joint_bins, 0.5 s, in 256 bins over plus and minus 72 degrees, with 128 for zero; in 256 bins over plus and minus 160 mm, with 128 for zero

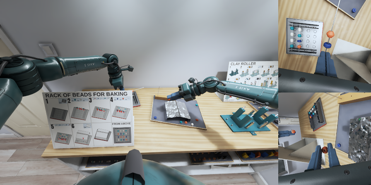R joints 82 59 -101 89 -42 42 -1, 530 -204 160, 24 75 -62, 13 -66 -74, 16. L joints 95 18 -107 63 -71 70 -43, 581 73 170, 2 -20 -98, -100 -9 0, 1. Torso joints 484. Base. Camera 114 -4 570, 76 -3 -65, -4 -100 0

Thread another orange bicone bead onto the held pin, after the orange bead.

116 111 142 119 151 116 137 31 128 128 128 128 128 128 128 0 129 128 128 128
